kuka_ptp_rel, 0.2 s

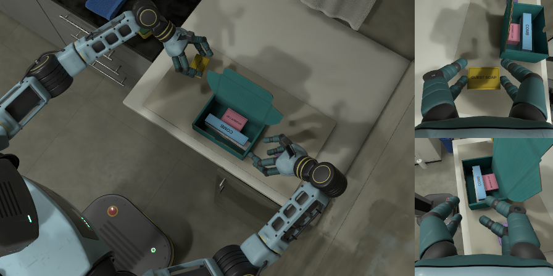R joints 56 35 -21 60 89 -101 16, 584 -246 957, 5 74 -67, 100 -6 0, 42, tips 19 -48 131, 19 10 131, -19 -1 125, -19 -51 131. L joints 66 18 -45 50 86 -74 33, 663 73 928, 20 -69 -70, -96 -28 0, 55, tips 18 36 131, 19 -35 131, -19 -38 131, -19 38 131. Torso joints 645. Base. Camera 251 -322 2045, 22 19 -96, 67 -75 0

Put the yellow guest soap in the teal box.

R: GRIP(41.2)
L: PTP_REL {A1 -4.20, A2 6.57, A3 -2.15, A4 16.68, A5 -5.25, A6 5.27, A7 17.09}
L: GRIP(55.7)
L: SET_middle({middle_x 0.0, middle_y 1.3, middle_z -0.9})
L: SET_ring({ring_x 0.0, ring_y -1.0, ring_z 0.0})
